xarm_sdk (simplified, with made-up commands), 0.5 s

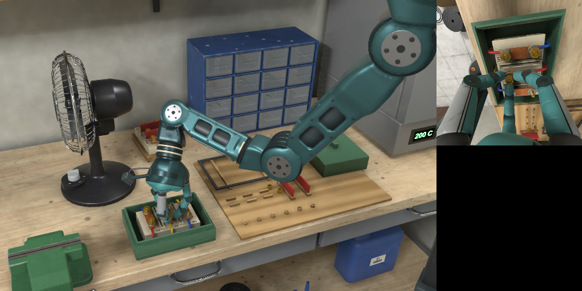R 491 153 75, 0 0 -100, 34 -94 0, 17, tips 0 -17 152, 15 9 152, -13 7 153. Base. Camera -112 836 833, 48 -70 -53, -82 -57 2
arm.set_servo_cartesian([491.1, 153.2, 75.5, 179.9, 0.2, 19.8])
arm.set_gripper_position(95)
arm.move_thumb(0.0, -17.5, 152.1)
arm.move_index(15.1, 8.7, 152.2)
arm.move_middle(-12.8, 7.4, 153.4)
base.move(0.0, 0.0, 0.0)

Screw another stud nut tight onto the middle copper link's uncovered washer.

arm.set_servo_cartesian([491.4, 153.2, 75.2, 179.9, 0.0, -20.6])
arm.set_gripper_position(0)
arm.move_thumb(0.0, -4.5, 146.2)
arm.move_index(-2.0, -1.1, 143.0)
arm.move_middle(3.7, -2.4, 142.0)
base.move(0.1, 0.0, 0.0)
